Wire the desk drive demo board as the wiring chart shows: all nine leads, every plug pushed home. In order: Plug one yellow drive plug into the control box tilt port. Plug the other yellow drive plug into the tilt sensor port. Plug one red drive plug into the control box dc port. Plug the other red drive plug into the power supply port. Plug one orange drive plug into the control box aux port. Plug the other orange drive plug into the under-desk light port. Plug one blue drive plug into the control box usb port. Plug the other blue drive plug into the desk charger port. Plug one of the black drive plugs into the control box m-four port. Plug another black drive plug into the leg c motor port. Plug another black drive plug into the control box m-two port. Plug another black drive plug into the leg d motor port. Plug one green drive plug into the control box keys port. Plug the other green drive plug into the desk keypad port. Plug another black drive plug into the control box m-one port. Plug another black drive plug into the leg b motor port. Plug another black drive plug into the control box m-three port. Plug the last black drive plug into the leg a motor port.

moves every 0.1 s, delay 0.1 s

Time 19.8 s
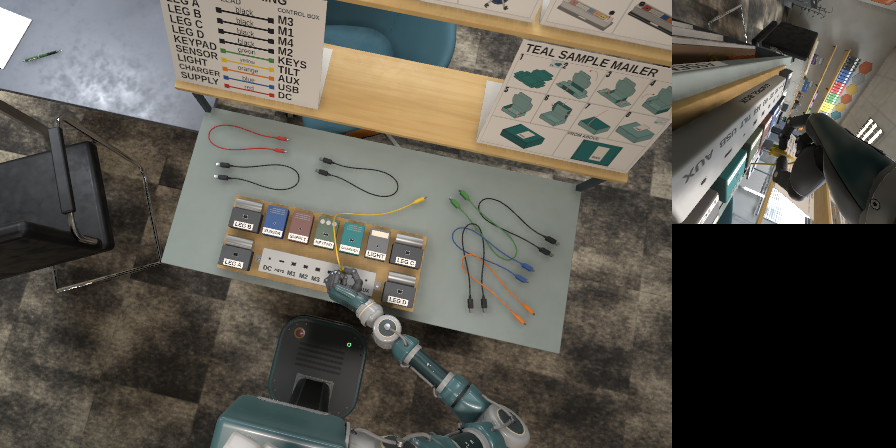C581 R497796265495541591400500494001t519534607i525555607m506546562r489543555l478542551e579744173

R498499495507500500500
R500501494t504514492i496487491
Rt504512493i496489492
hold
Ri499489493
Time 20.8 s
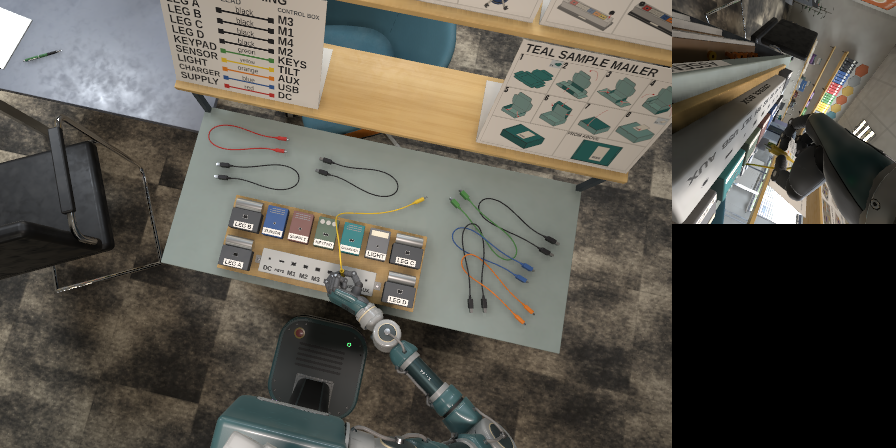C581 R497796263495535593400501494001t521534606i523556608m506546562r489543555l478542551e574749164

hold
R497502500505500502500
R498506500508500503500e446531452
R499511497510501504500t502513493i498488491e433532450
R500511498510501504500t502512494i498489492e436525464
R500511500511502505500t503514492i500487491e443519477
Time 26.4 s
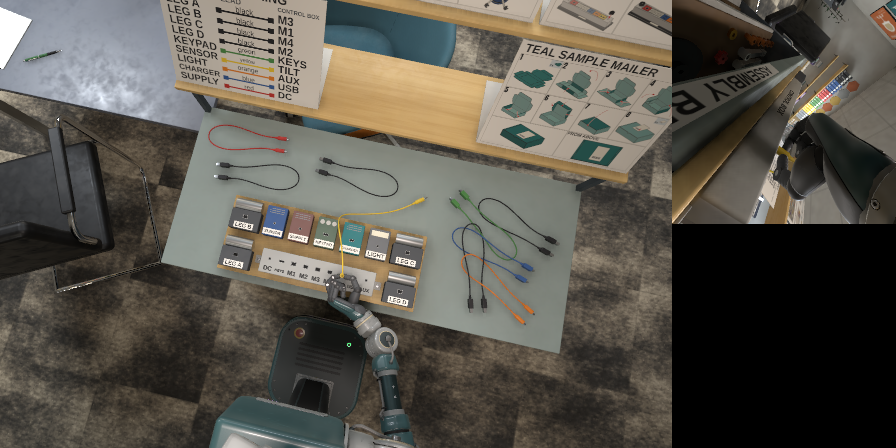C581 R497805262497504600401509497000t519536606i519557608m506545563r490543556l478542551e532765142

R502507500
R502507500t502521485
R502508500
R503509501
R503511500
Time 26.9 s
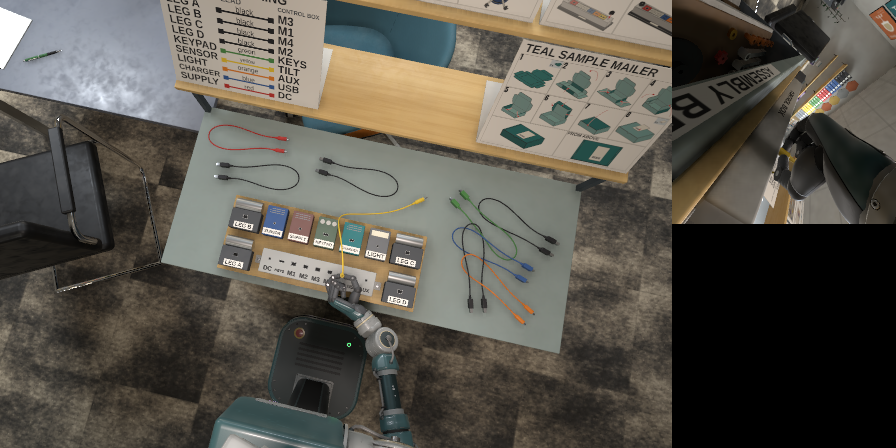C581 R497806262497504600400509496000t518536606i518557608m506545563r490543556l478542551e532765142

R502511500
R502511500499500499500
R503512500
R503513500
R503513500
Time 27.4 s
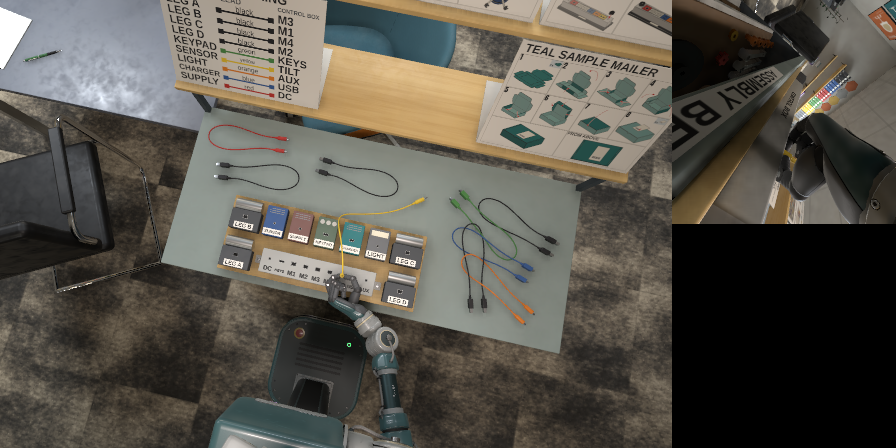C581 R497807262496504600400509496000t515537606i518557608m506545563r490543556l478542551e531765143

R503513500
hold
hold
hold
hold
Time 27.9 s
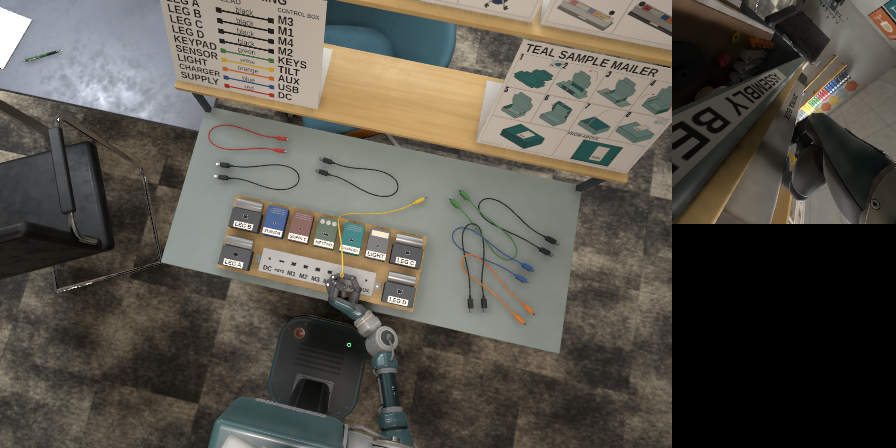C581 R497809262496504600400509496000t515537606i518557608m506545563r490543556l478542551e531766144

R504508499
hold
R504508498
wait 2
R505508498
R505509498
R505510497
R506511497
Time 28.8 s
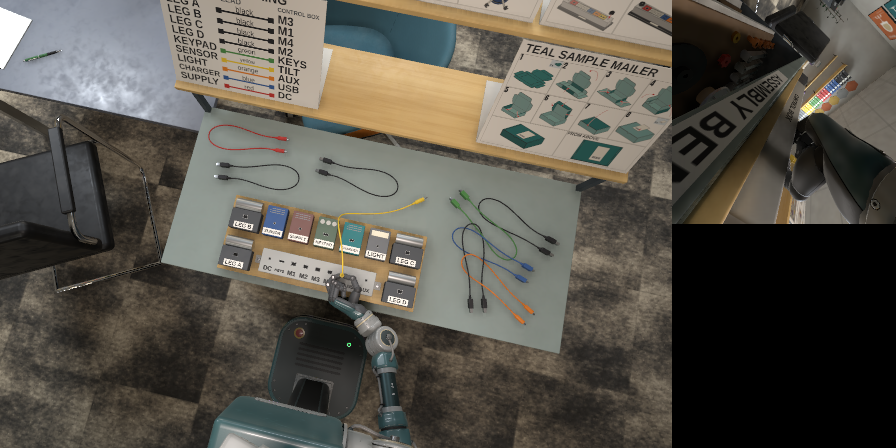C581 R497809262496504600400508496000t515537606i518557608m506545563r490543556l478542551e531766144

Rt506522484
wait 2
R502506499500500499500t503512493i503487492
R499501500t500499500i500499500
R499499501i500501500
R499499500t500498500i500501500
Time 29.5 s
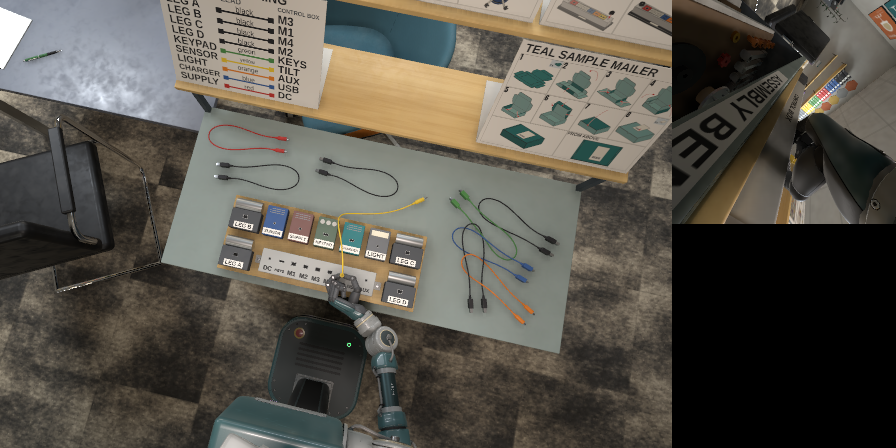C581 R497809262497504600400508496000t515536606i518558609m506545563r490543556l478542551e530766143

R499498496i500501499
R499498491t500497500i500502499
R500496485498500500500t501493501i499508499m500499504r500498504l500499503
R500493480494500500500i499506499m500498507r500499503
R500489477488500499500t502496500m500498507r500498507l501498506
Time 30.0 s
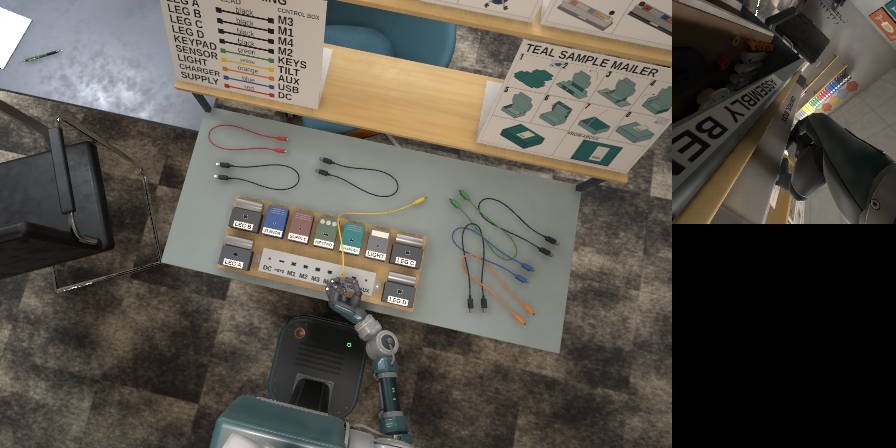C581 R498808259497505600400509496007t515532606i518562608m506544564r490543557l478541551e531764140

R500487477484500499500m500500506r500499504
R499488484487500499500m500501504r500500504l500500503
R499491493492500500500m500501503r500500502l500500502
R498492498494500500500r500500502
R497493499494499500500e535488517
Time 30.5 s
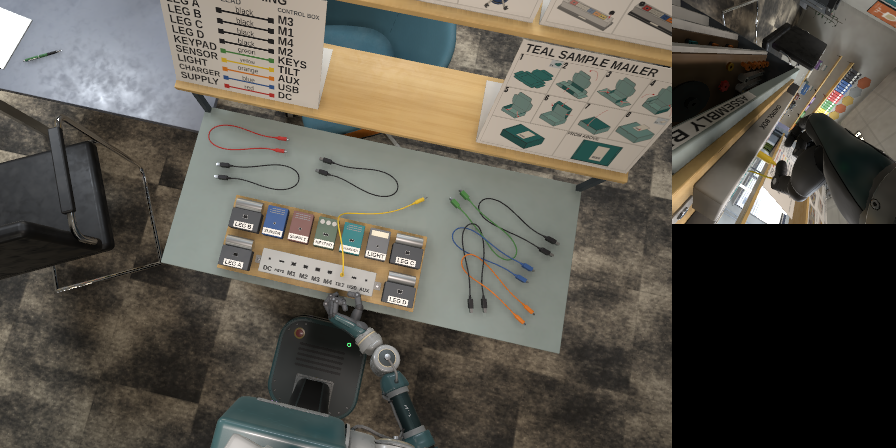C581 R498804249497524597401509495012t517528606i517566608m506543573r490541563l478540557e552755136

R498493498494499499500r500500501l501500501e538486522
R497492498495499500500r500499501e539483528
R490487501496498502500e543481544
R490488500495498502500r500499501e545476557
R502492496494501499500e544467556
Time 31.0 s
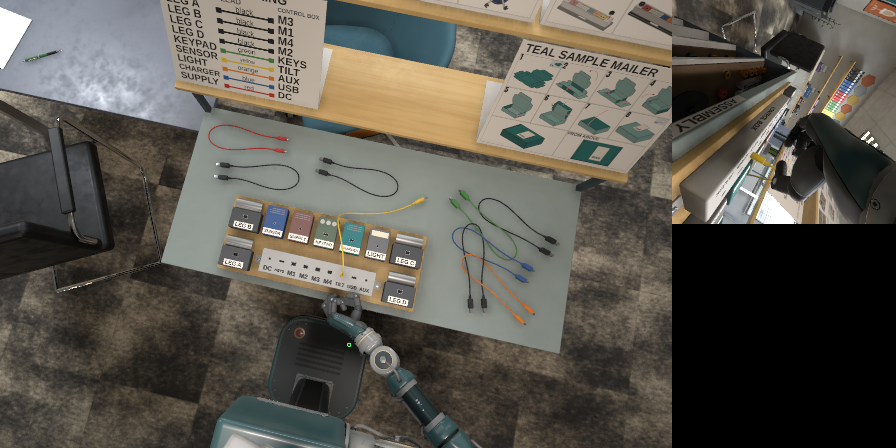C581 R496799248495534594401508492012t517528606i517566608m506543574r490540565l479539559e573747151

R508480494495501498500e535463539
R505462496498498499500e527464524
R500448498500491499500
R499444499501486499500
R500451500502484500500
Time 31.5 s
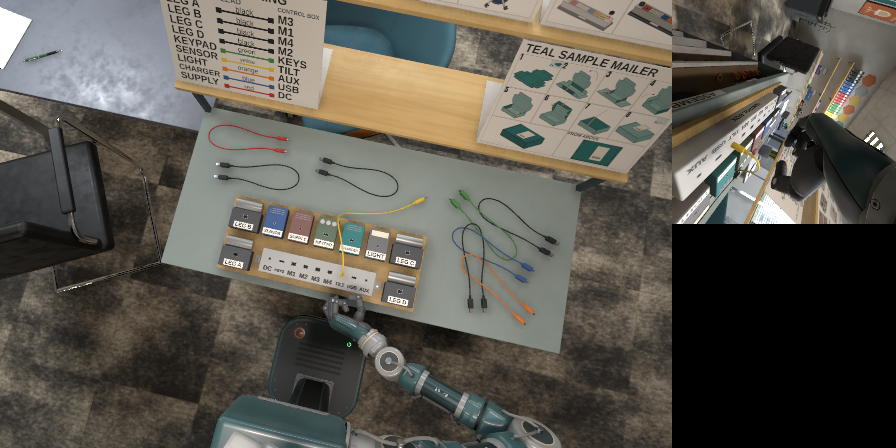C581 R498788247495540591401508491012t517528606i517566608m506543574r490540566l479539559e591728171

R500461501502485500500
R499466501501486500500
R499467501501487500500
R500469502502487500500
R500470502502486500500
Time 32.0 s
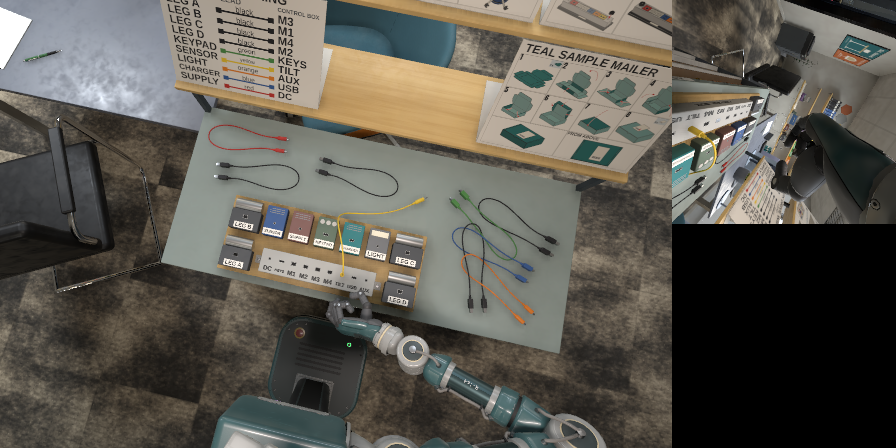C581 R498764246470539587407509464012t517528606i517566608m506543574r490540566l479539559e599708178

R500471502502486500500e503478500
R501470503502486499500e503483495
R507462507502480499500
R514451514502473500500
R524451524502470501500
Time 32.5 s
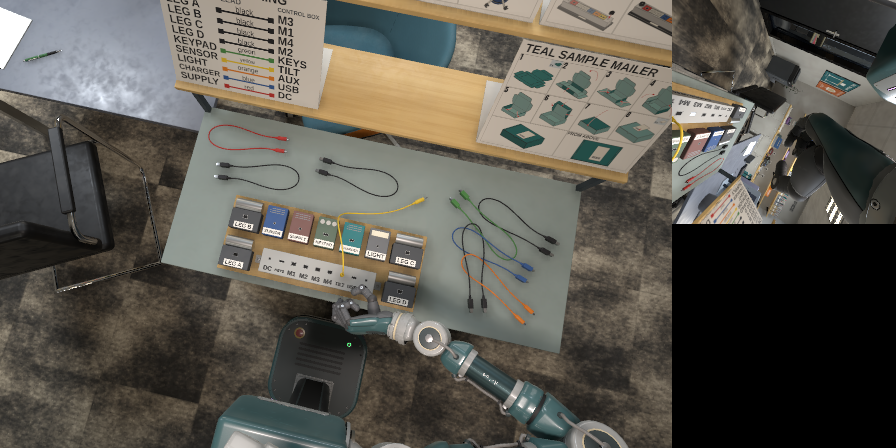C581 R499747247447536576421511440012t517528606i517566608m506543574r490540566l479539559e601696178

R531456532503470501500
R536462537503471502500
R538466539503472503500
R538470539502475503500e486493553
R536472538502478502500
